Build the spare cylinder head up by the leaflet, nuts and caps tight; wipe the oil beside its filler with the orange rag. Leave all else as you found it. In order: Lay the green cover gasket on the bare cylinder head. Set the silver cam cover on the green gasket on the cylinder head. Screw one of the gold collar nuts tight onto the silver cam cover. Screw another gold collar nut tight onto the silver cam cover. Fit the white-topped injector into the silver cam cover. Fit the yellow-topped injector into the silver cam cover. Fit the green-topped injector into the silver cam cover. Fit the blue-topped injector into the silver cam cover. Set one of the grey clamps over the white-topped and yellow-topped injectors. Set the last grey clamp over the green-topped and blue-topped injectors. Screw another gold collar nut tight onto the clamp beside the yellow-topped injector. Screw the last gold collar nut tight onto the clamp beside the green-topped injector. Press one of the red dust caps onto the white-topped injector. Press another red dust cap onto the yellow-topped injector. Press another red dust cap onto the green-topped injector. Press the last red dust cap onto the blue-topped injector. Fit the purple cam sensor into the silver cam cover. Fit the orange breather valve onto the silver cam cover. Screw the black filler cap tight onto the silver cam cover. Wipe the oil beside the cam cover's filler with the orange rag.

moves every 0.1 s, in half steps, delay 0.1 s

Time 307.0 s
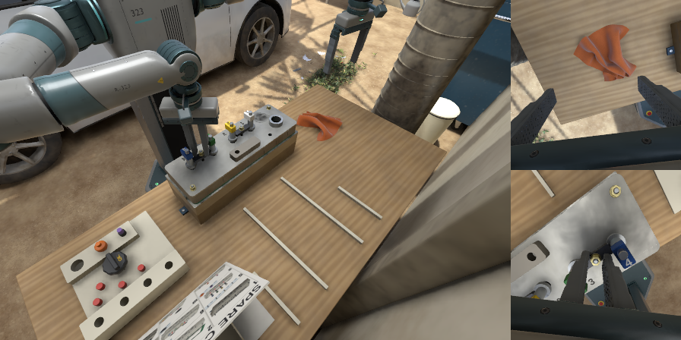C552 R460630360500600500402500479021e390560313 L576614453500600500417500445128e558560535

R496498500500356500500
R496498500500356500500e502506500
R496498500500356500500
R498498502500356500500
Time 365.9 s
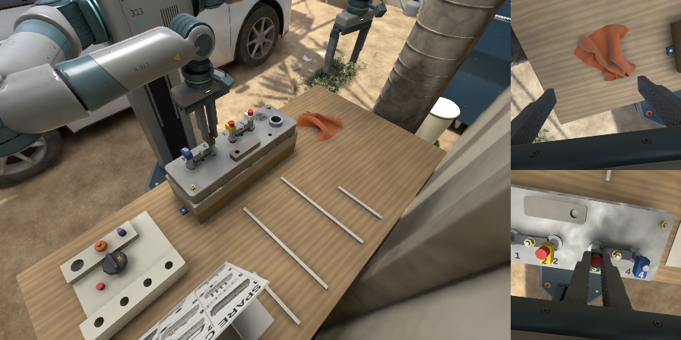C552 R467621367500600500428500430016e400560316 L576614453500600500417500445128e558560535

hold
R496524502
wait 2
R496510502
R496498502
R496496502
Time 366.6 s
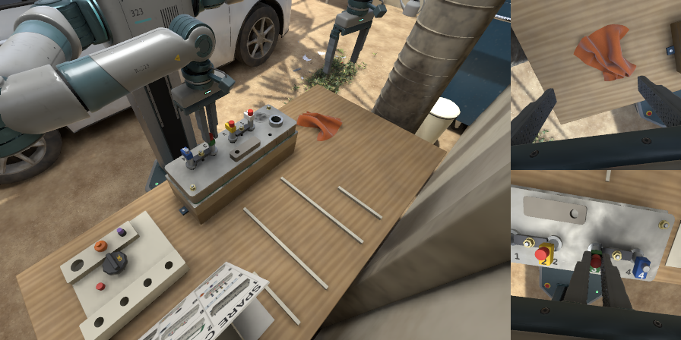C552 R467621367500600500428500430016e400560316 L576615453500600500417500445128e558560535

hold
hold
hold
hold
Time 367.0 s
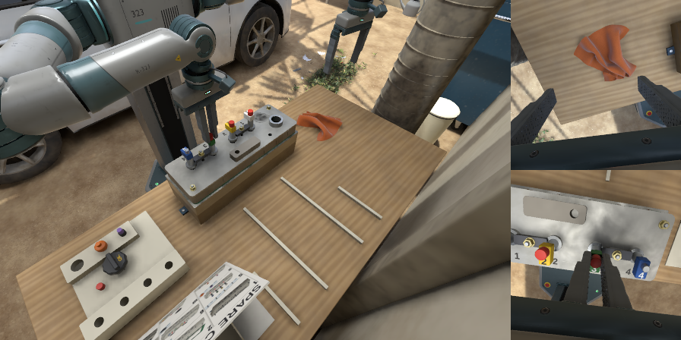C552 R467621367500600500428500430016e400560316 L576614453500600500417500445128e558560535

hold
R496498502500500500500
hold
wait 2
R496498502500500500510
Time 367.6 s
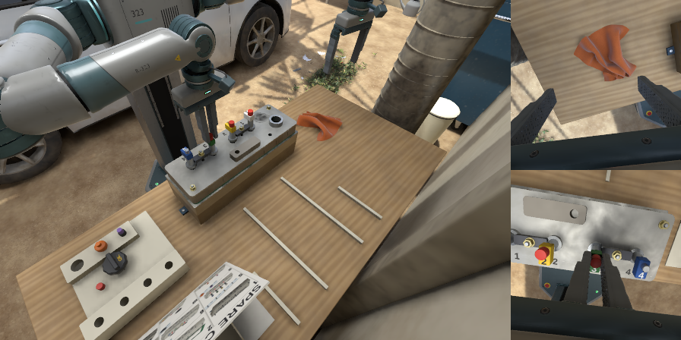C552 R467621367500600500428500430016e400560316 L576614453500600500417500445128e558560535

hold
R498498500
hold
R498486500
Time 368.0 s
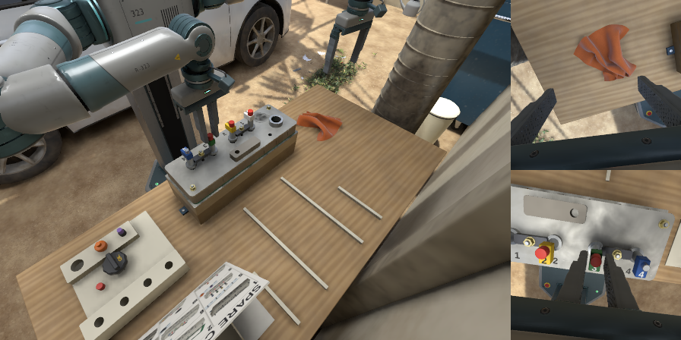C552 R467621367500600500428500430026e400559316 L576614453500600500417500445128e558560535

R496454500
R496420500
R494398497
R484408484
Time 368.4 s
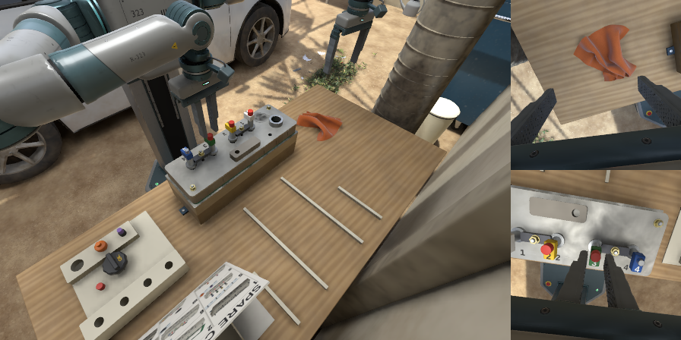C552 R467611367500600500428500430026e400554316 L576614453500600500417500445128e558560535

R461448455500496500500
R436496426500494500500
R415536401502492500500
R404558388500490500500
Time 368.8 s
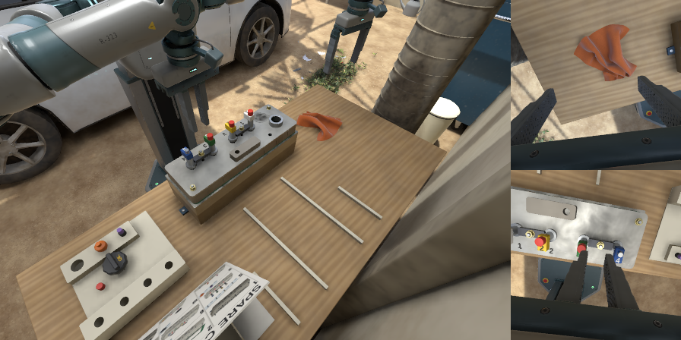C552 R460607357500600500430500428026e388553314 L576614453500600500417500445128e558560535

R399568382500490500500
R399572382500488502500e360550494
R399572382500490502500
R399572382498490500500
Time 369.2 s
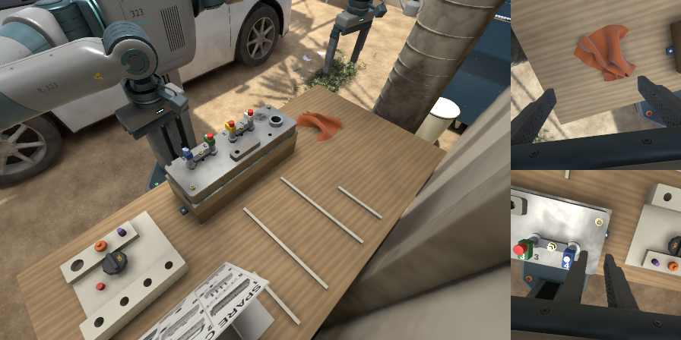C552 R444618338500600501435501424026e364562311 L576614453500600500417500445128e558560535

R399572382498490500500
R399570382498490500503
R399570380498490500500
R399570380498490500500
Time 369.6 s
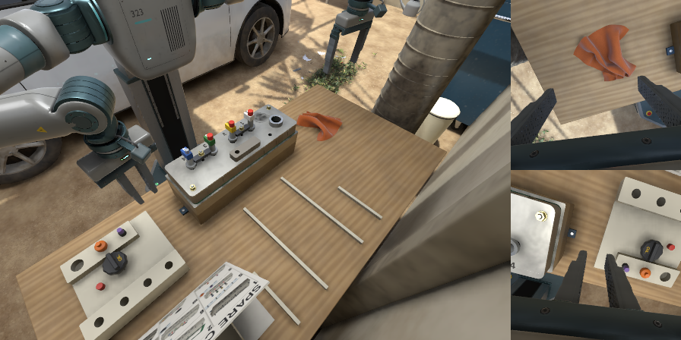C552 R428630318500600501439501421029e343569314 L576614453500600500417500445128e558560535

R399572380498488500500e414520528
R399572382498488500500
R401572382498488500500
R403572384498490500500
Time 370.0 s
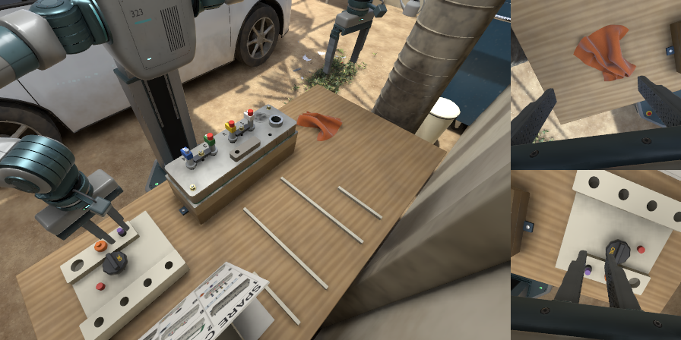C552 R412642298500600501444501417029e330573319 L576614453500600500417500445128e558560535

R408574391498490500500
R422582408498492500500
R449594440
R472592467
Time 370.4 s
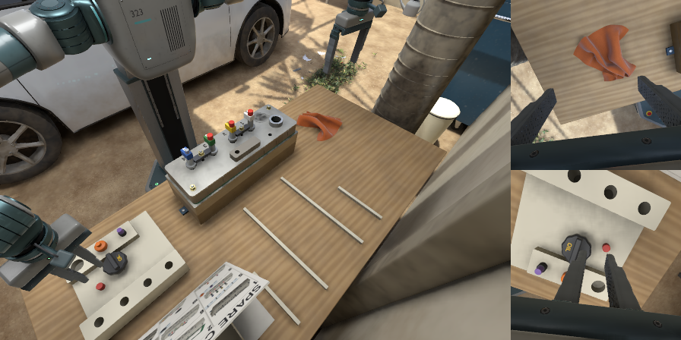C552 R399656282500600501448501414029e325576322 L576614453500600500417500445128e558560535

R491564489
R498532498
hold
hold
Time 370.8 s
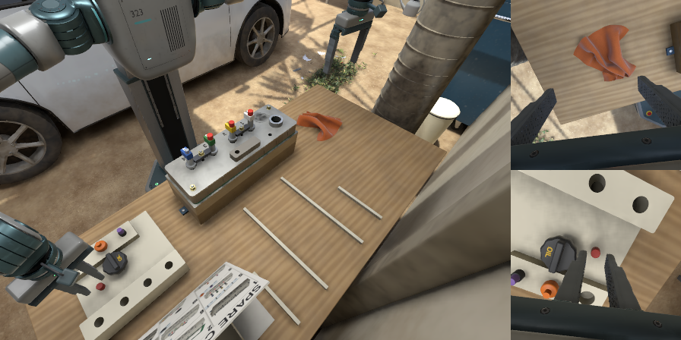C552 R398664280500600500449500414029e325579321 L576614453500600500417500445128e558560535

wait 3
R502498502
R504496504
hold
hold
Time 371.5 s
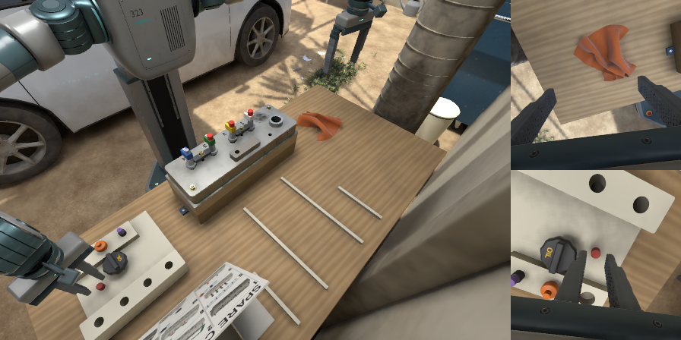C552 R398664281500600500449500414029e325579321 L576614453500600500417500445128e558560535

hold
R498518502e506498497
R496538502
R496546502
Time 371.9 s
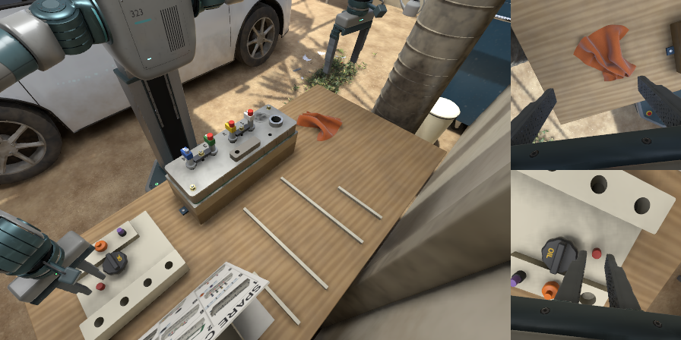C552 R398665281500600500449500414029e326579321 L576614453500600500417500445128e558560535

R496540500
R498532502
R498526502
hold
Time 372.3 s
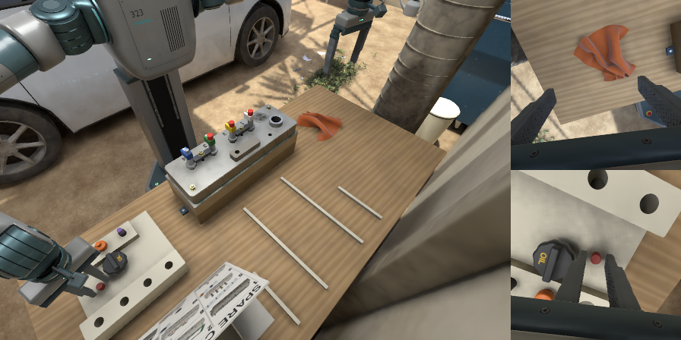C552 R398672281500600500449500414029e327580321 L576614453500600500417500445128e558560535

R500508502
hold
R500498502500500500471
hold
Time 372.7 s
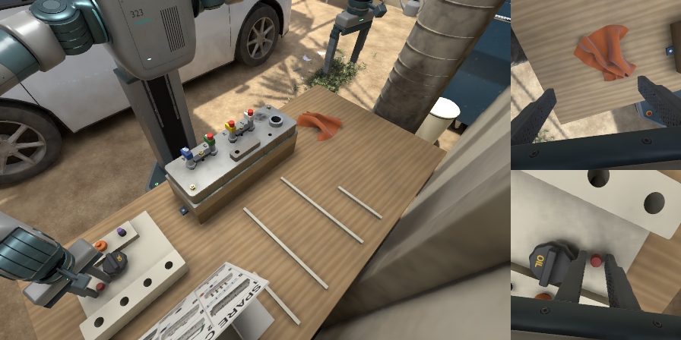C552 R398674281500600500449500414029e327581321 L576614453500600500417500445128e558560535

hold
hold
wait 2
R500466500
R500432502
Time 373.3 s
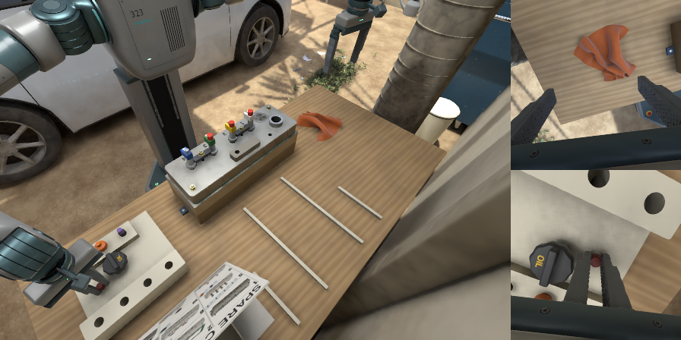C552 R398674281500600500449500414016e327581321 L576614453500600500417500445128e558560535

R503404506
R508396517
R528400539
R547410566500500502500
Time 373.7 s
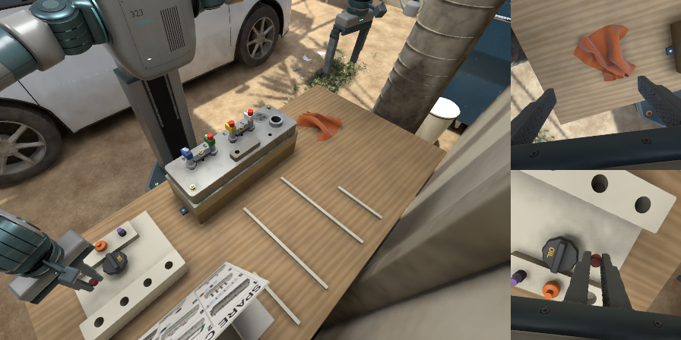C552 R399660282500600500449500414016e324576322 L576614453500600500417500445128e558560535

R566420590
R579424604e536482482
R582426610e545480479
R583426614e559476475
